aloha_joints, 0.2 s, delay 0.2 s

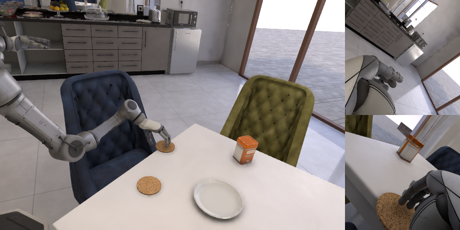R joints 20 19 5 73 -35 -83 81, 599 -589 757, 4 -28 -96, 11 -95 28, 69, tips 12 9 134, 25 93 136, 6 96 136, -11 97 132. L joints 30 21 -39 140 -16 -86 132, 579 59 1143, 64 -75 -16, -74 -66 10, 104, tips 9 10 133, 25 -112 135, 6 -113 135, -11 -113 131. Torso joints 720. Camera -301 -941 1454, 83 27 -48, 36 -93 10
[0.522, 0.365, -0.685, 2.437, -0.276, -1.496, 2.297, 1.00, 0.009, 0.010, 0.133, 0.025, -0.112, 0.135, 0.006, -0.113, 0.135, -0.011, -0.113, 0.131, 0.343, 0.333, 0.088, 1.273, -0.611, -1.448, 1.406, 0.67, 0.012, 0.009, 0.134, 0.025, 0.093, 0.136, 0.006, 0.096, 0.136, -0.011, 0.097, 0.132, 0.720]

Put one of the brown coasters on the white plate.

[0.520, 0.365, -0.685, 2.436, -0.278, -1.494, 2.298, 1.00, 0.009, 0.010, 0.133, 0.025, -0.112, 0.135, 0.006, -0.113, 0.135, -0.011, -0.113, 0.131, 0.296, 0.332, -0.047, 1.193, -0.831, -1.408, 1.614, 0.38, 0.014, 0.024, 0.134, 0.025, 0.078, 0.136, 0.006, 0.079, 0.136, -0.011, 0.079, 0.132, 0.721]
